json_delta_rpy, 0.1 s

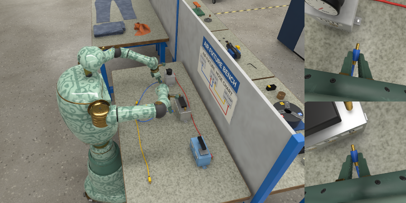R 537 -67 81, 28 -10 -96, -31 -95 1, 15. L 597 284 81, 29 -4 -96, -14 -99 0, 15. Base. Camera 26 -1122 1281, 24 69 -69, 93 -36 -3

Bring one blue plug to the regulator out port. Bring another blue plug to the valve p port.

{"right": {"position": {"x": 0.2, "y": 1.1, "z": -0.2}, "rotation": {"roll": 0.2, "pitch": -0.1, "yaw": 0.1}, "grip": 0.00}, "left": {"position": {"x": 0.1, "y": 0.7, "z": 0.0}, "rotation": {"roll": -0.2, "pitch": -0.1, "yaw": -0.2}, "grip": 0.00}}
